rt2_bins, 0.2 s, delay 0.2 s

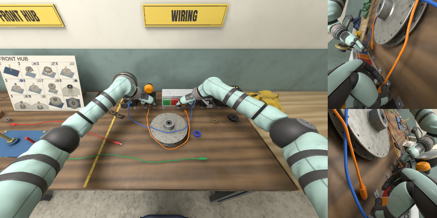R 667 -112 30, 38 2 -93, -5 100 0, 11, tips 14 23 90, 14 56 91, 5 37 63. L 672 83 29, 37 -1 -93, 4 100 0, 0, tips 16 -32 90, 16 -44 92, 6 -37 53. Base. Head 0 31. Camera 201 -1 466, 71 0 -70, 0 -100 0

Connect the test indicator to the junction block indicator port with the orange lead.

0 124 128 127 128 135 126 222 128 128 128 128 128 128 128 128 128 128 128 128 128 128 128 255 128 128 128 128 128 128 128 128 128 128 128 128 128 128
